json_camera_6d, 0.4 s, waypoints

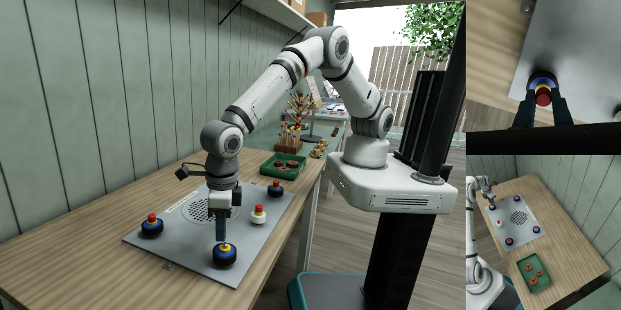R -28 179 600, -2 95 32, 3 -32 95, 21. Base. Camera 448, 2 -95 -32
{"arm": {"position": [-0.028, 0.179, 0.600], "rotation": [-0.999, -0.030, 0.022, 0.031, -0.324, 0.946], "gripper": 0.021}, "base": [0.000, 0.000, 0.000]}

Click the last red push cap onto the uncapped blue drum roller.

{"arm": {"position": [-0.019, 0.187, 0.601], "rotation": [-0.999, -0.027, 0.023, 0.031, -0.324, 0.945], "gripper": 0.009}, "base": [0.000, 0.000, 0.000]}
